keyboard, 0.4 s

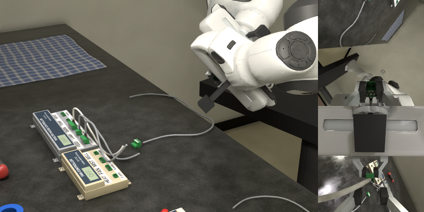R 141 372 1032, -53 39 -75, -68 -73 10, 27. L 121 388 989, -39 48 79, -68 -73 10, 14. Camera 598, -1 42 91, 100 2 0

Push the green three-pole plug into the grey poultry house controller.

R> d2 r1 s5 L> a1 x14
